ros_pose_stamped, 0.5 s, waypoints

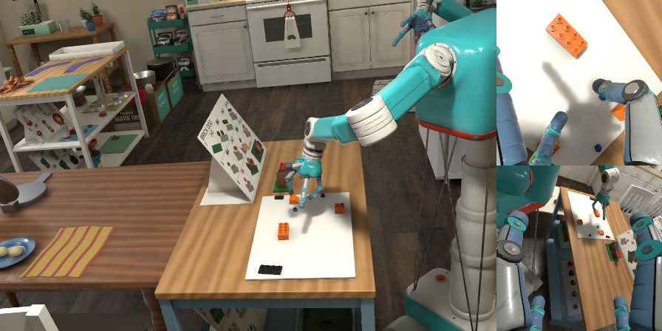R 326 -53 418, -31 82 -48, 94 20 -27, 126, tips 0 -73 123, 72 0 123, 0 72 123, -72 0 123. L 225 583 113, 19 28 -94, 62 71 33, 43, tips 0 28 123, 96 0 108, 0 -29 124, -96 0 108. Base. Camera -861 1405 912, 77 -46 -45, -57 -81 -14
right_pose: {position: {x: 0.3259, y: -0.0531, z: 0.4184}, orientation: {x: -0.591, y: -0.623, z: -0.221, w: 0.461}}
right_gripper: {position: 0.1261}
right_thumb: {thumb_x: 0.0000, thumb_y: -0.0726, thumb_z: 0.1232}
right_index: {index_x: 0.0724, index_y: 0.0000, index_z: 0.1233}
right_middle: {middle_x: 0.0000, middle_y: 0.0724, middle_z: 0.1233}
right_ring: {ring_x: -0.0724, ring_y: 0.0000, ring_z: 0.1233}
left_pose: {position: {x: 0.2250, y: 0.5834, z: 0.1128}, orientation: {x: 0.344, y: 0.923, z: 0.166, w: 0.038}}
left_gripper: {position: 0.0432}
left_thumb: {thumb_x: 0.0000, thumb_y: 0.0280, thumb_z: 0.1231}
left_index: {index_x: 0.0964, index_y: 0.0000, index_z: 0.1084}
left_middle: {middle_x: 0.0000, middle_y: -0.0286, middle_z: 0.1235}
left_ring: {ring_x: -0.0965, ring_y: 0.0000, ring_z: 0.1084}
base: {forward: 0.0000, left: 0.0000, turn_left: 0.000}

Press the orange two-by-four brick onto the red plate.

right_pose: {position: {x: 0.3265, y: -0.0534, z: 0.4181}, orientation: {x: -0.591, y: -0.624, z: -0.221, w: 0.461}}
left_pose: {position: {x: 0.2031, y: 0.6148, z: 0.0850}, orientation: {x: 0.332, y: 0.914, z: 0.231, w: 0.032}}
left_gripper: {position: 0.0428}
left_thumb: {thumb_x: 0.0000, thumb_y: 0.0277, thumb_z: 0.1229}
left_index: {index_x: 0.0958, index_y: 0.0000, index_z: 0.1094}
left_middle: {middle_x: 0.0000, middle_y: -0.0285, middle_z: 0.1236}
left_ring: {ring_x: -0.0956, ring_y: 0.0000, ring_z: 0.1090}
base: {forward: 0.0003, left: 0.0001, turn_left: 0.000}
